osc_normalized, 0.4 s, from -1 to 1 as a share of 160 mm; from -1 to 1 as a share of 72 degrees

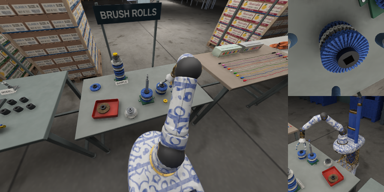R 568 -246 109, 27 16 -95, 82 47 31, 133, tips 0 -74 146, 65 37 147, -64 37 147. Base. Head -17 50. Camera 14 129 724, 61 -19 -77, -29 -96 0

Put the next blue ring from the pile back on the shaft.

[0.002, 0.005, -0.107, 0.000, 0.000, -0.021, -0.86, 0.000, 0.000, 0.000, 0.000, 0.000, 0.000, 0.000, 0.000, 0.000, 0.000, 0.000, 0.000, 0.000, 0.000]
